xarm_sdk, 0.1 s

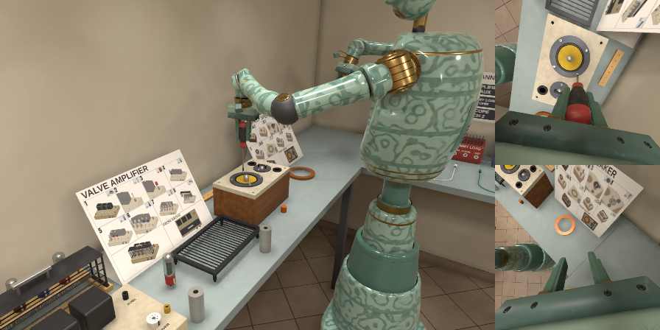R 404 -390 394, 24 38 -89, 83 -55 -1, 40. L 535 252 297, 1 0 -100, 99 15 1, 29. Base. Camera -181 1318 735, 50 -77 -40, -84 -55 0
right.set_servo_cartesian([404.4, -390.1, 393.7, -179.3, -26.5, 56.0])
right.set_gripper_position(306)
left.set_servo_cartesian([535.4, 251.9, 297.2, 179.4, 0.1, 98.4])
left.set_gripper_position(222)
base.move(0.0, 0.0, 0.0)

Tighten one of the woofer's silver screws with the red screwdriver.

right.set_servo_cartesian([404.3, -390.2, 393.7, -179.3, -26.5, 56.0])
left.set_servo_cartesian([535.4, 250.4, 296.8, 179.4, 0.0, 127.9])
left.set_gripper_position(4)
base.move(0.0, 0.1, 0.0)
